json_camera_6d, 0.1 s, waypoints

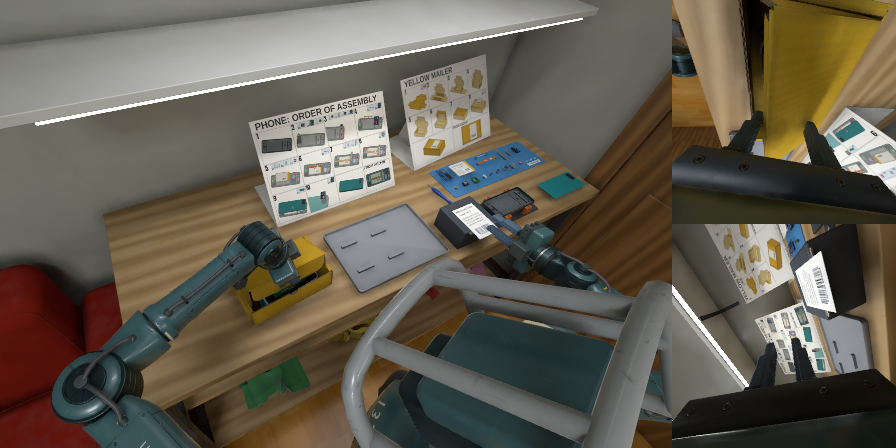R 394 0 871, -49 -56 67, -14 81 57, 22. L -109 99 818, 13 32 94, -45 -82 34, 58. Base. Camera 792, 6 -66 -75
{"right": {"position": [0.394, 0.000, 0.871], "rotation": [0.861, -0.186, 0.473, -0.141, 0.806, 0.574], "gripper": 0.022}, "left": {"position": [-0.109, 0.099, 0.818], "rotation": [-0.882, 0.469, -0.037, -0.453, -0.825, 0.338], "gripper": 0.058}, "base": [0.000, 0.000, 0.000]}

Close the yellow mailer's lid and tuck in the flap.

{"right": {"position": [0.424, 0.009, 0.866], "rotation": [0.871, -0.306, 0.384, -0.019, 0.760, 0.649], "gripper": 0.022}, "left": {"position": [-0.147, 0.070, 0.800], "rotation": [-0.879, 0.476, -0.035, -0.458, -0.822, 0.339], "gripper": 0.048}, "base": [0.000, 0.000, 0.000]}
